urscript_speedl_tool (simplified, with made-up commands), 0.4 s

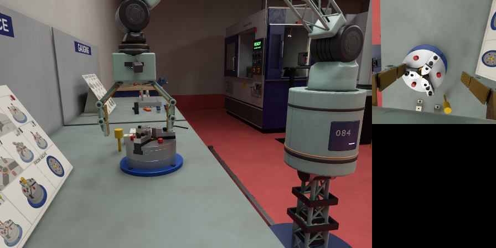R -150 200 755, 0 100 1, -99 0 -15, 176. Camera 307, 0 22 98, 100 1 0

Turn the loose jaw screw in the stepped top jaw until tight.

speedl(in_tool([-0.026, -0.021, 0.001, 0.00, 0.00, 0.00]), a=5)
rq_move(1)
